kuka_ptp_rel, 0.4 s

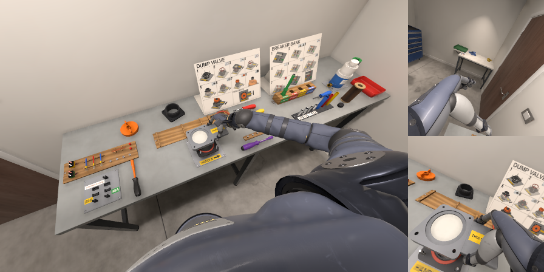R joints 22 55 -50 103 35 -40 53, 504 -239 975, -1 29 -96, 100 1 0, 80, tips 14 -1 125, 24 96 127, 5 92 125, -10 42 56, -22 42 51. L joints -2 139 22 138 -97 103 14, 399 404 1462, 74 40 -54, 48 -88 0, 96, tips 15 12 123, 21 -106 124, 4 -106 125, -13 -107 122, -28 -104 102. Torso joints 918. Base. Head -22 57. Camera 115 -27 1615, 50 -21 -84, -38 -93 0

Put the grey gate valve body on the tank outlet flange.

R: PTP_REL {A1 -2.50, A2 4.00, A3 0.46, A4 1.62, A5 0.84, A6 3.02, A7 0.36}
R: GRIP(65.1)
L: PTP_REL {A1 -0.05, A2 -0.02, A3 -0.05, A4 -0.03, A5 -0.07, A6 -0.03, A7 0.00}
